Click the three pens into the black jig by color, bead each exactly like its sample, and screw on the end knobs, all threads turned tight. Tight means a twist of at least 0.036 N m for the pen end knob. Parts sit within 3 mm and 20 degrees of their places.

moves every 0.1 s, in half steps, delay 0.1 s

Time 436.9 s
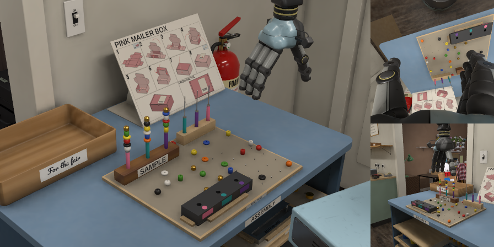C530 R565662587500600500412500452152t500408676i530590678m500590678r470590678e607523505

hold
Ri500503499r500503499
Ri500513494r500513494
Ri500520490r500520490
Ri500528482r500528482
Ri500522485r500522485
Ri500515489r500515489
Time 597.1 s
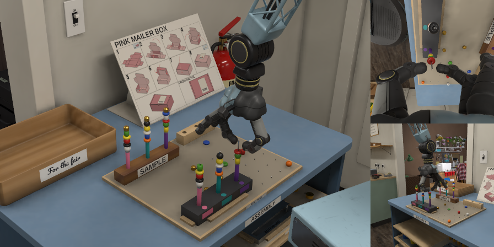C530 R540697564496600504427494568022t500475658i530616664m500521660r470616664e583531513

R566532571i500506495r500506495
R564550588
R550554596i500502499r500504496
R528552602
R512554606
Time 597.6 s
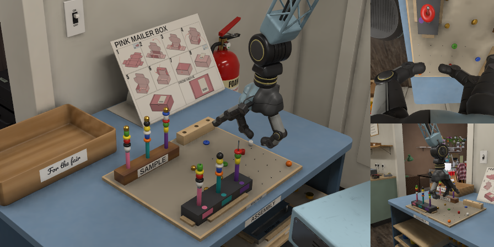C530 R553705582496600504427494568028t500473658i530624657m500524660r470621660e590538527

R502552609
R499552608
R498552607
R497554600
R497550580
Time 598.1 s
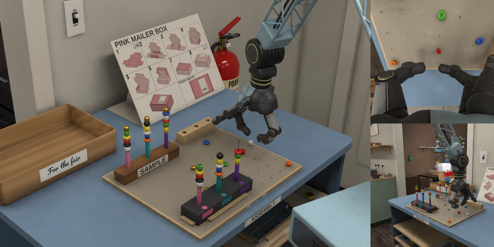C530 R554720613496600503427495568028t500473658i530625657m500524660r470621660e590556547

R497544552
R499524526
R499508507
hold
hold
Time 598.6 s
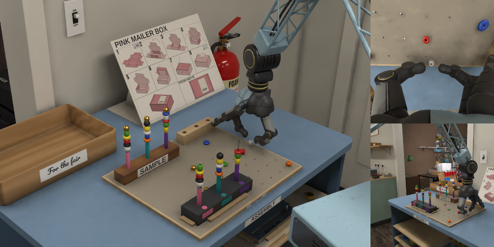C530 R554727622496600504427494568028t500473658i530625657m500524660r470621660e589567555

R500512500t500502500m500498500r500503497
R500522500t500502499m500498499
R500528500t500505498i500496503m500492497r500501499
R500522500t500500499i500500499m500499500r500504496
R500512500t500503499i500498502m500495498r500503498
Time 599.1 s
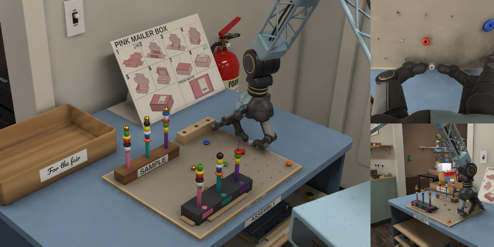C530 R554732622496600504427494568021t500475657i530623659m500520659r470620661e588569557

Rt500500501i500503498m500503502r500505496
hold
hold
Rt500501501m500499501
Rt500505501m500495500
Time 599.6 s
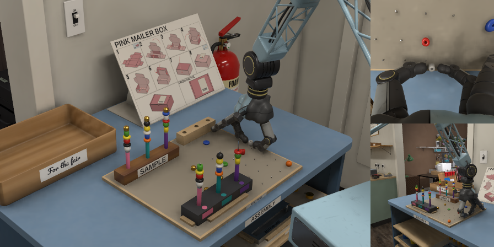C530 R554733622496600504427494568022t500476657i530624657m500522660r470623658e588570557

hold
R498502501t500505500m500494499
Rt500504500m500495500
Rm500495500
Rt500499499m500499499
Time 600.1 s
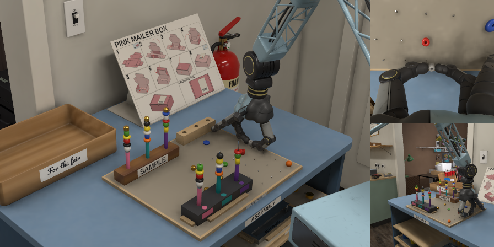C530 R554732622496600504427494568012t500480658i530624657m500516660r470623658e588570557

Rt500500499i500497502m500498498r500498501
Rt500502499i500495504m500496498r500496503
R500498500i500495504r500496503
R500492500i500498501m500497499r500499501
R500486500i500501499
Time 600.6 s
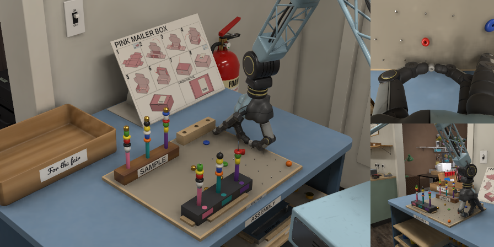C530 R554732622496600504427494568011t500480658i530615665m500514660r470615665e588570557

R500480500
R500478500i500504497r500501499
R500478500
hold
Rr500499501
